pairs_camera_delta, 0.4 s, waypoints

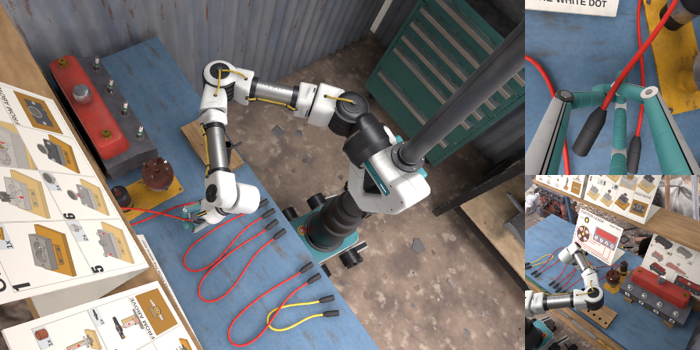R -251 145 1203, -68 29 68, 0 -92 39, 29, tips 0 14 193, -10 -19 192, 27 -2 188. Camera 1218, 13 -38 -91

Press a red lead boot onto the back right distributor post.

position x=+0 y=+1 z=+3 grip=+12 thumb thumb_x=+0 thumb_y=-42 thumb_z=+7 index index_x=+33 index_y=+33 index_z=+8 middle middle_x=-50 middle_y=+15 middle_z=+11
